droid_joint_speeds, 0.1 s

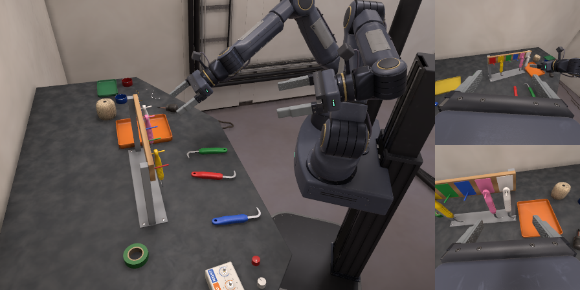R joints -29 46 10 87 93 -17 72, 596 154 197, 68 47 -57, 55 -84 -3, 110. L joints 93 -53 -5 129 69 89 86, 246 347 384, 94 10 -33, 12 -99 3, 110. Torso joints 537. Camera 222 1034 764, 20 -76 -62, -96 -27 3

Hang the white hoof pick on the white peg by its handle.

done
